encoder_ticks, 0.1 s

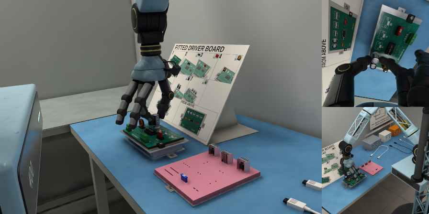R joints -12 47 46 112 -49 44 -114, 472 447 859, 0 0 -100, -93 -38 0, 18, tips 0 -22 176, 30 110 167, 0 20 178, -30 110 167. Torso joints 489. Camera 210 -304 1098, 34 90 -27, 93 -37 -7
1913,2578,2575,3324,1488,2544,747,18,0,-22,176,30,110,167,0,20,178,-30,110,167,489

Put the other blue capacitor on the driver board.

1911,2580,2573,3324,1486,2542,748,3,0,-19,175,30,110,167,0,14,176,-30,110,167,489
